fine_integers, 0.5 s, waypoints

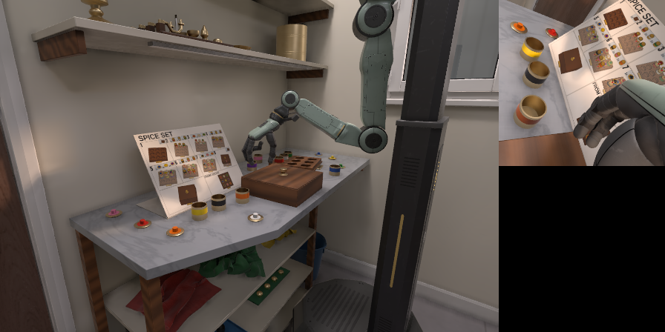R 388 219 138, 0 -1 -100, 63 77 -1, 58, tips 19 17 149, 31 95 150, 8 95 150, -13 49 80. Base. Camera -236 1053 402, 61 -74 -27, -77 -63 0
38812,21865,13813,10565,29527,-195,5824,1898,1742,14853,3054,9489,15036,822,9463,14980,-1330,4879,7959,0,0,0

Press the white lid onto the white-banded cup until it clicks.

27932,38877,10942,8564,30270,-56,5851,1905,1751,14855,3053,9508,15037,820,9469,14976,-1335,4900,7945,11,-1,-2
